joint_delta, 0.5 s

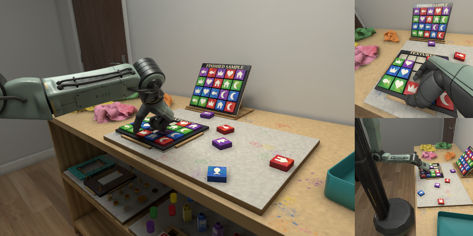R joints 17 -13 108 34 -76 -4, 438 58 58, -17 56 -81, 98 -2 -21, 32, tips 19 21 149, 19 92 150, 8 53 88, -13 48 79. Torso joints 798. Base. Camera -26 -542 348, 68 65 -33, 68 -73 -5

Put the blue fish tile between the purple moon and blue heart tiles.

R619557479527401424501t500499500i500500500m499500501r500500501 B500500500
